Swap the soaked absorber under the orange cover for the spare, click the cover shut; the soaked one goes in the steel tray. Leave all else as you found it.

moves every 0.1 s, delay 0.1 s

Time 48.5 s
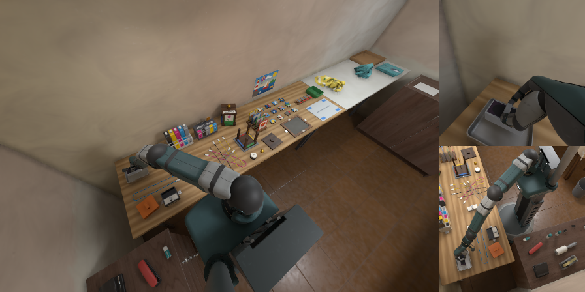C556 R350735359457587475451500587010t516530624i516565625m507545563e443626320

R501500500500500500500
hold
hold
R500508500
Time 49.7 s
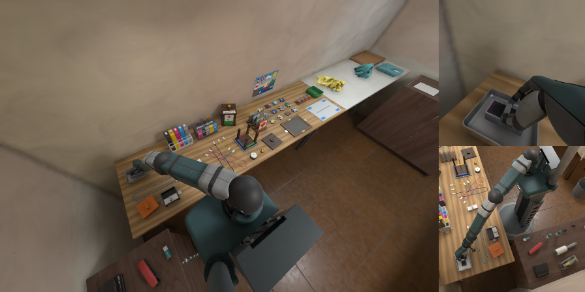C556 R351745359457587476451500587010t516530624i516565625m507545563e445639319

Rt501510497i501490497
Rt500503499i500497499
Rt500499500i500501500
Rt500498500i500502500
hold
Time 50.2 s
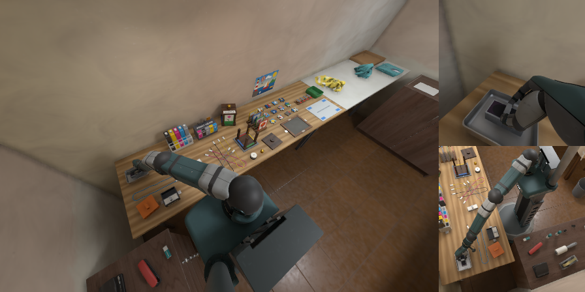C556 R351745359457587476451500587012t515529624i515566625m507545563e445639320

hold
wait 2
R500498500
R500487500
R502475501
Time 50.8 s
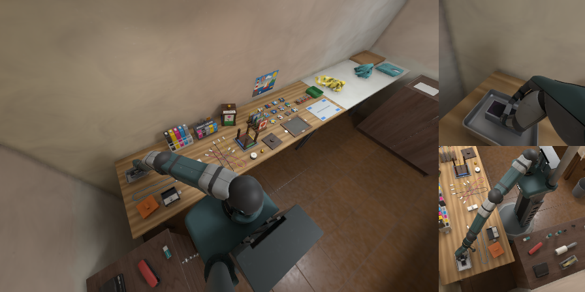C556 R351745359457587476451500587014t515527624i515568625m507545563e445638320

R514468502502499498500t500499500m500500501
R529469504504498496500t500498500m500499505
R543479506505497495500i500501500m500499506
R551492507506496494500m500500506
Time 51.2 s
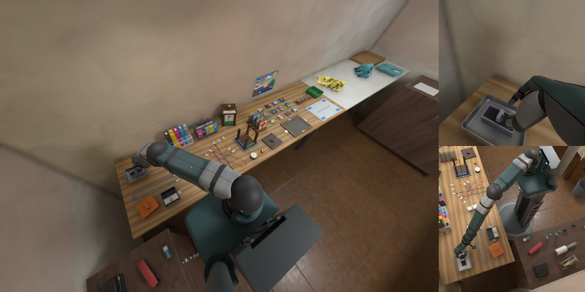C556 R357734360460589477450499586014t515527624i515568625m507544564e444621322

R554499507507496493500t500499501m500500503
R554500507507496493500m500500502
R555500508506497493500t500499500m500500502
R555501508506497493500
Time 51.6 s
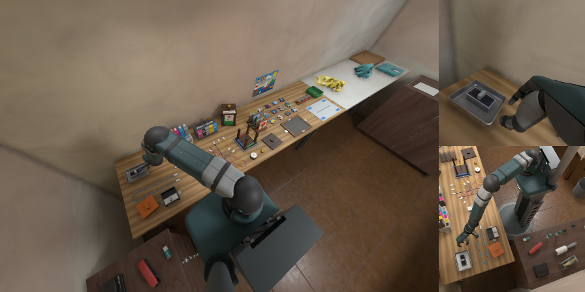C556 R378732363468594484445495583016t515525625i515569625m507544570e448607327

R554500508506497493500m500500502
R554500508506497492500m500500502
R554500508505498492500m500500502
R554500508505498492500m499500502
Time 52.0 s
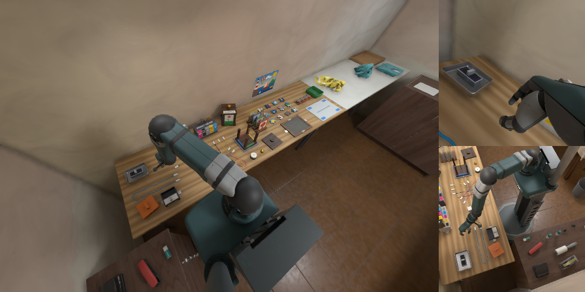C556 R401732366478597492441494580017t515524624i515569625m507543572e454599333

R554500509505499493500
R555501509504499492500
R555500509504500492500m500500501
R555500509504500492500
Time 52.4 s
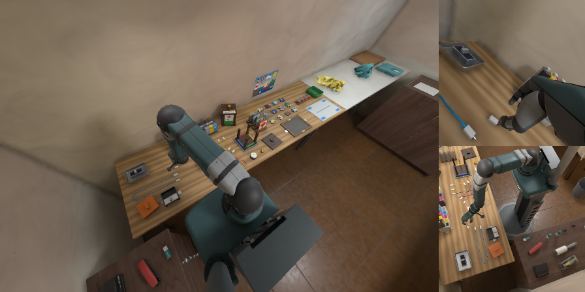C556 R424732369489599498439494579017t515524624i515569625m506543574e461595340

R555500509504500492500
R555500510504501492500
R555500510503501492500
R552502509502502492500
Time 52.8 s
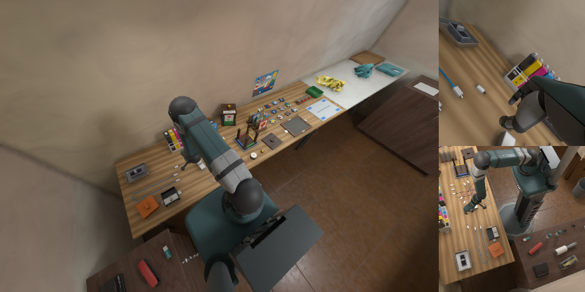C556 R447732373499600504439497579017t515524624i515569625m506543574e470592347

R540507507502502494500
R526511504501501496500
R513509503
R505504502
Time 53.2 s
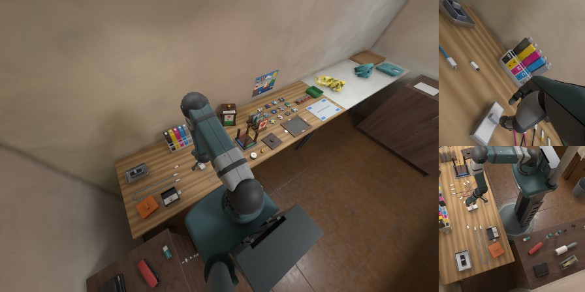C556 R463734375508599506440500580017t515524624i515569625m506543574e479594353

hold
hold
hold
hold
R500504500t500501500
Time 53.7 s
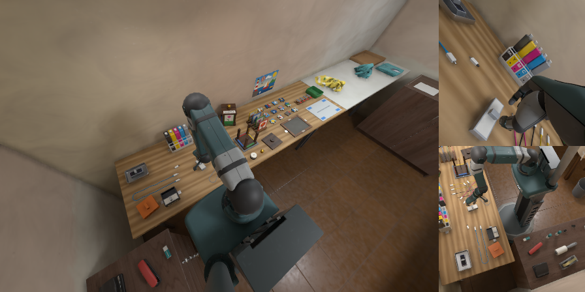C556 R465735376509599506440500580017t515524624i515569625m506543574e480594353

R500508499t501506499i501495499m500500499
R500510498t500501500i500499500m500501500
R500510498t500506499i500494499m500500498
R500510498t499500501i499500501m500500501
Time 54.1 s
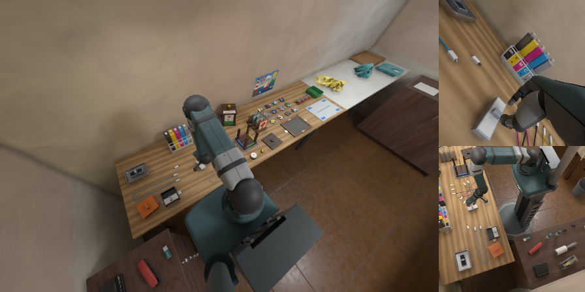C556 R465739375509599506440500580013t516527624i516567625m506544574e479597354

R500510499t500503500i500498500m500500501
R500510499t500497501i500503501
R500511499t500499500i500500501
R500510500
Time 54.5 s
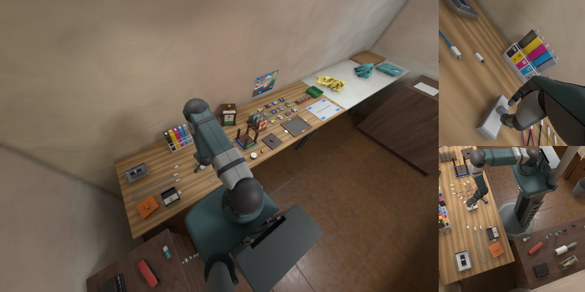C556 R465743375509599506440500580012t515528624i516567625m506543574e478601355

R500509500i500499500
R500505500
R500503500
hold
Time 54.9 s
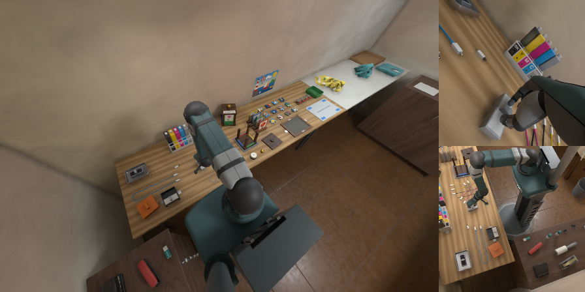C556 R465746375509599506440500580012t515528624i516566626m506544574e478605355

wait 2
R499500499t500504500i500495500
hold
Ri500495500
Rt500503500i500494500
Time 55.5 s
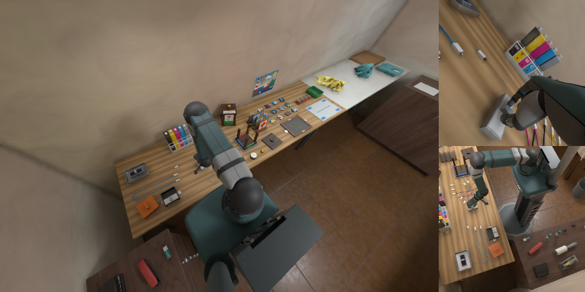C556 R465746374508599506440500580008t515530624i516563626m506544574e478605355

Rt500503500
Rt500503500i501494500
Rt500504500i501494500
R500500500501499500500t500501500i501496499m500500499
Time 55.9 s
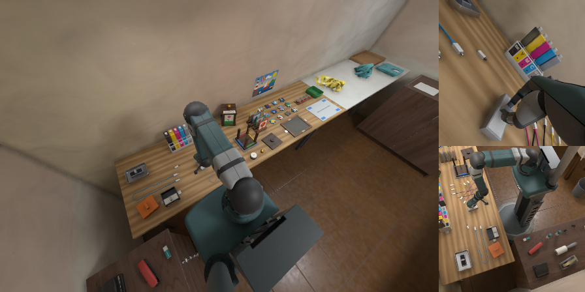C556 R465746374508599506440500580003t515533624i516558626m506544574e478605355

R499500499503495497500t500502499m500500498
R499501499505489494500i500498498m500500497
R499501499507486492500t500502499
R499501499508485492500
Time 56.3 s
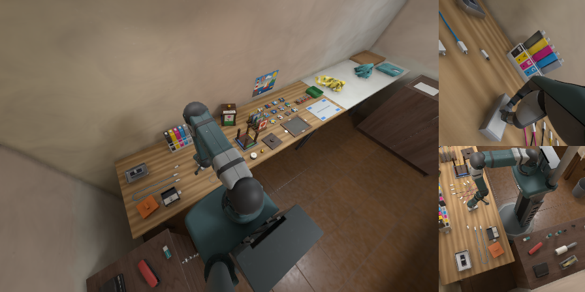C556 R465746374512599511434500575003t515532624i516556626m506544572e477606355

R499501498509485492500
R499500497510485493500
R499501497511485493500
R500501497511485493500
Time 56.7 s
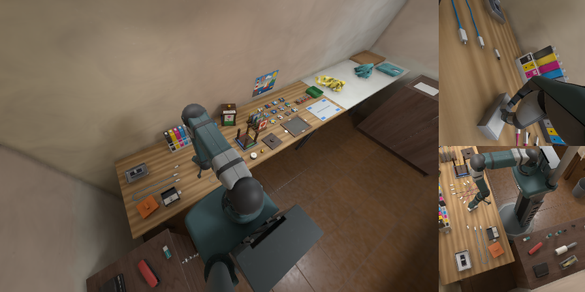C556 R464746374519595526419499559003t515532624i516557625m506544571e475608354

R500501497512486493500
R500501497512487494500
R500502497513487494500
R500502498514488495500
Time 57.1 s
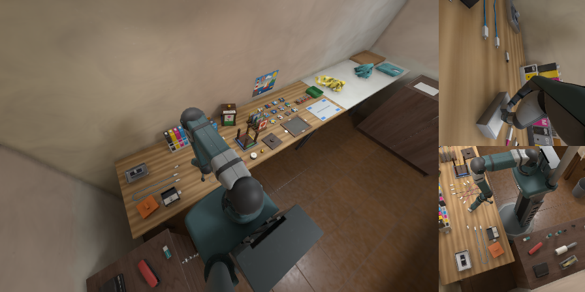C556 R464747374520587546409500541003t515532624i516557625m506544571e473612354

R501502497515489495500
R501502497516489495500
R501502498515491496500
R501502498513493497500
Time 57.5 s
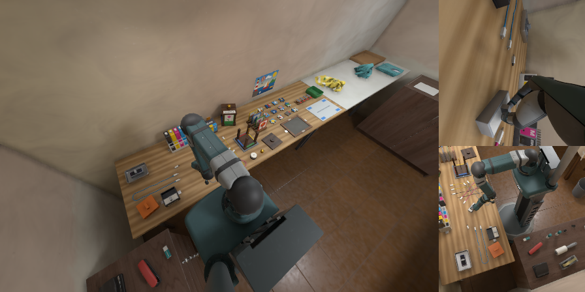C556 R464747374517573566403500525003t515532624i516557625m506544571e472620353

R500501499508496498500
hold
R500500500501500500500
hold
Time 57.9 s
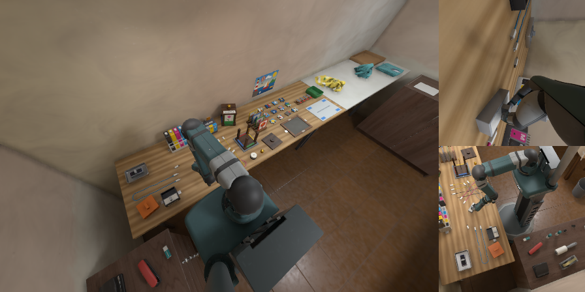C556 R464747374514564576402500519003t515532624i516557625m506544571e472625352

hold
Ri500499500m500500499
Rt500501500
Rt500499500i500501500m500500501
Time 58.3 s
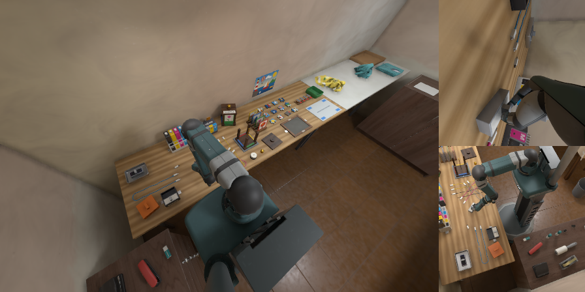C556 R465747373514564576402500519003t515532624i516557625m506544571e472626352

Rt500497500i500503500m500500501
Rt500495500i499505500
Rt500489500i499514500m500500501
Rt500493500i499512500m500500502
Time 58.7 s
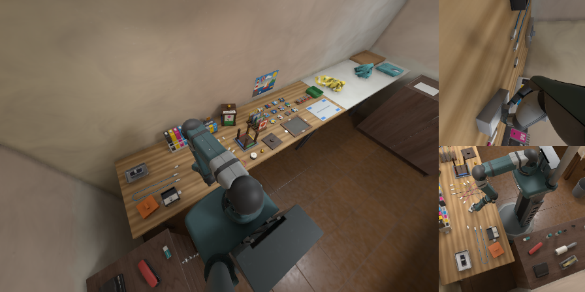C556 R465747373514564576402500519008t515529624i516560625m506544572e472626352

hold
Rt500499500
hold
R500498500
R500491501498501501500
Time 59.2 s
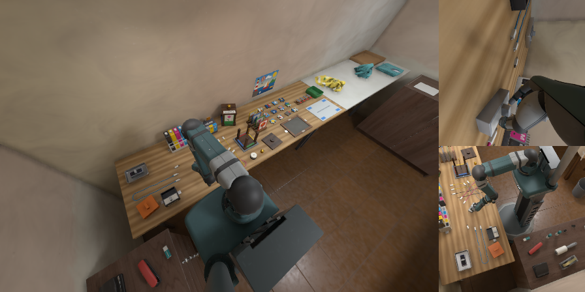C556 R465747373514564576402500519020t515522624i515571625m506544574e472626352

R500484502495503501500
R501484504490506502500
R501488505487509503500
R501491504485510504500
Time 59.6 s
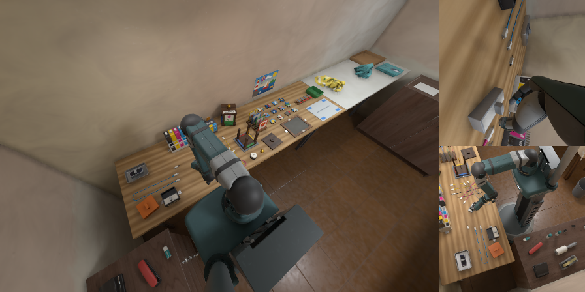C556 R465742374516569570403500523020t515522624i515571625m506544574e472618353

R500492503485511505500
R500493503486512505500
R500493503486512506500
R500493503487513506500
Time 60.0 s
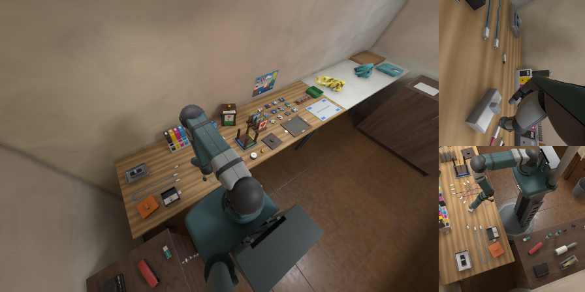C556 R465739375520583551407499538020t515522624i515571625m506544574e474607353

R500493503488513506500
R500494503489513506500
R500494502489514507500
R501496502490515507500
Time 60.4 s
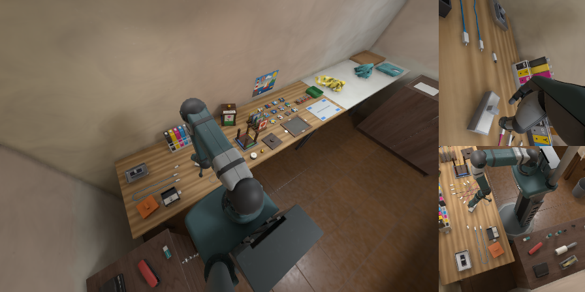C556 R465737375520593532416499554020t515522624i515571625m506544574e476599353

R501497503491515508500
R501498502491515508500
R501499502492515508500
R501499502493515508500
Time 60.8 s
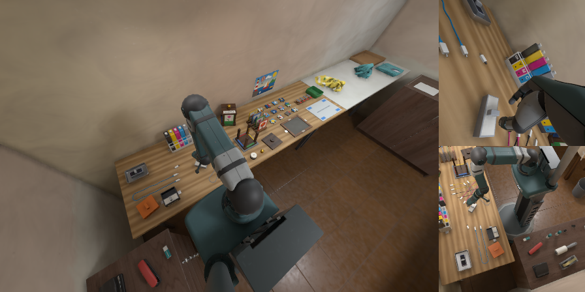C556 R465736375514598515430499571020t515522624i515571625m506544574e478596353

R502499502493515508500
R502499502494515509500
R502500501495516509500
R502501501495516510500
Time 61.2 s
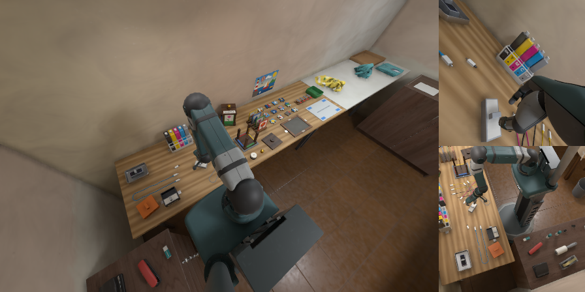C556 R465736376504600503447500585020t515522624i515571625m506544574e480595354

R502501501495516510500
R502500501496515510500
R503500500497515510500
R503500500497515511500
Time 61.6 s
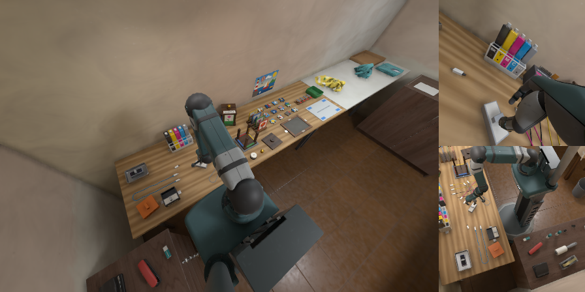C556 R465736376490599497468500595020t515522624i515571625m506544574e482596355

R503501500498515511500
R503501500498515511500
R503501499499514512500
R502500499499514513500
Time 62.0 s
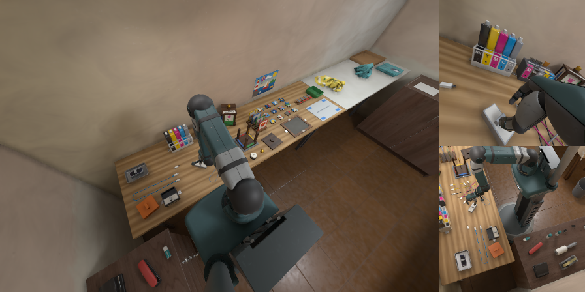C556 R466736376473596497489500599020t515522624i515571625m506544574e483598356

R502501499500514513500
R502501498501513513500
R502502497502512514500
R501502497502511513500
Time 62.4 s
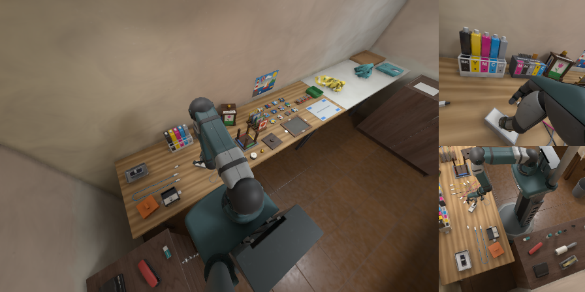C556 R466736375456590504509500600020t515522624i515571625m506544574e483603358

R501502497502509511500
R500501498501505507500
hold
R500500500500501501500
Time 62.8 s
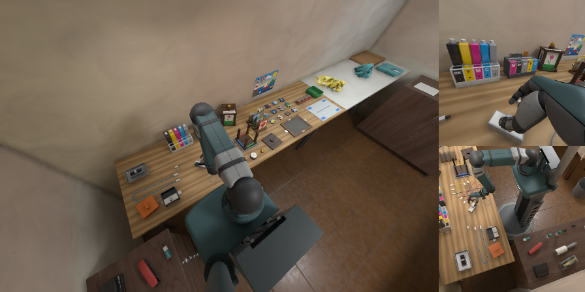C556 R466736374444582513522500598020t515522624i515571625m506544574e483610358

hold
hold
R501508500501501501500
R502517500501502503500
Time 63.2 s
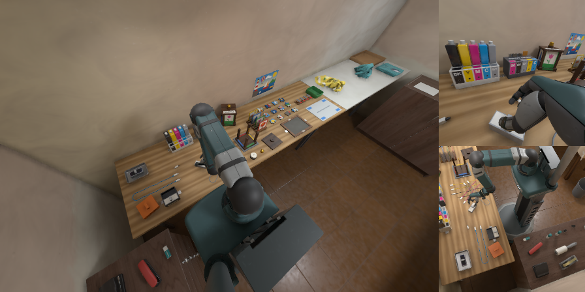C556 R466736374443581513522500597020t515522624i515571625m506544574e483610358

R503520500501503503500
R502518501
R501514501500501501500
R501511500
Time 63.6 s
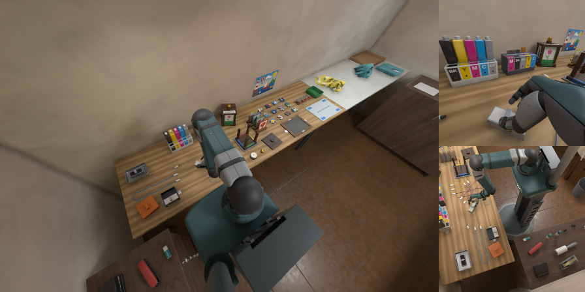C556 R466743375440579516525500597020t515522624i515571625m506544574e483619359

R501506500
R501503500
hold
R500500500
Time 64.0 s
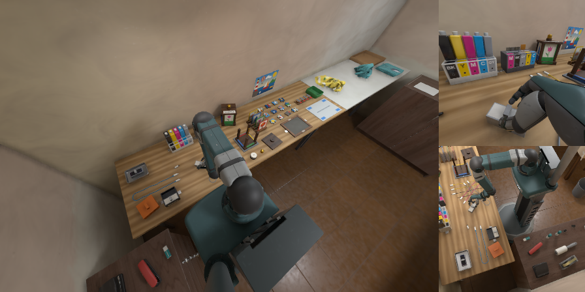C556 R466746375440579516526500597020t515522624i515571625m506544574e483622359

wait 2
Rt500505500i500495500
R500500499500499499500
Rt500505500i500495500
Rt500504500i500494500
Rt500504500i500494500
